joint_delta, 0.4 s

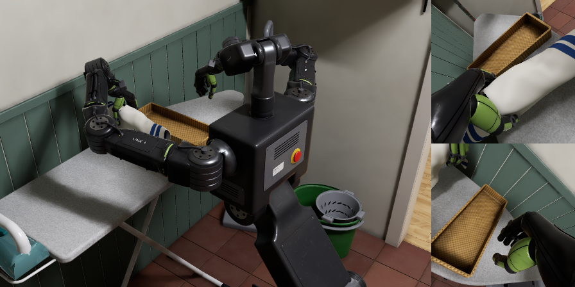R joints 95 62 -71 129 75 -89 60, 423 -212 1058, -1 1 -100, 100 9 0, 22, tips 15 28 125, 21 66 125, 4 65 125, -13 66 122, -27 68 109. L joints 93 19 -76 60 105 -85 -47, 562 60 1020, -1 17 -99, -1 99 17, 55, tips 21 -17 124, 19 -88 126, 3 -84 126, -13 -85 122, -28 -88 110. Torso joints 387. Base. Camera -705 1023 1947, 55 -63 -55, -75 -66 0

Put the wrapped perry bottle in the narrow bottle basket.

R500499500500500500501501t500499500l500500500 L502500501498501498500485t499457484i501518499m501520496r501505500l500499500 B501489501
